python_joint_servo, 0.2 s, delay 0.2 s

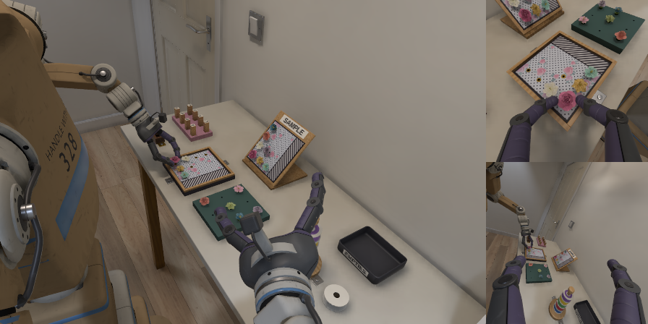R joints -2 53 22 123 -56 33 125, 350 -233 372, 35 93 -7, 86 -29 43, 126, tips 0 -74 146, 0 74 147. L joints -20 50 5 108 -50 -14 131, 334 352 39, 50 -41 -77, -63 -78 0, 26, tips 0 22 146, 0 -21 146. Torso joints 569. Base. Camera 157 -562 718, 33 73 -60, 92 -38 5
right.servo_j([-0.034, 0.926, 0.388, 2.140, -0.979, 0.581, 2.190])
right.gripper.move(0.126)
right.move_thumb(0.000, -0.074, 0.146)
right.move_index(0.000, 0.074, 0.147)
left.servo_j([-0.345, 0.873, 0.087, 1.883, -0.868, -0.246, 2.278])
left.gripper.move(0.026)
left.move_thumb(0.000, 0.022, 0.146)
left.move_index(0.000, -0.021, 0.146)
torso.move(0.569)
base.move(0.000, 0.000, 0.000)

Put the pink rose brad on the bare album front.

left.servo_j([-0.344, 0.871, 0.085, 1.876, -0.866, -0.244, 2.272])
left.gripper.move(0.012)
left.move_thumb(0.000, 0.021, 0.146)
left.move_index(0.000, -0.019, 0.146)
